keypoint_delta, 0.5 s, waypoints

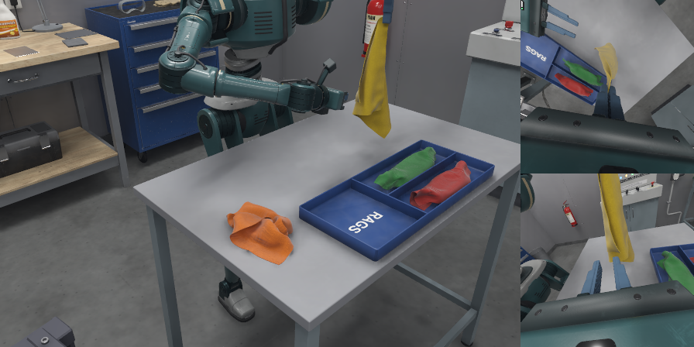R 209 457 1236, 57 27 78, 80 3 -59, 21. L 337 271 1316, 0 100 -1, 42 1 91, 2. Base. Camera 665, -1 49 87, 100 2 0

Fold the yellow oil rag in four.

R528518518493486506495486509 L503501498501499493496499506 B500500500
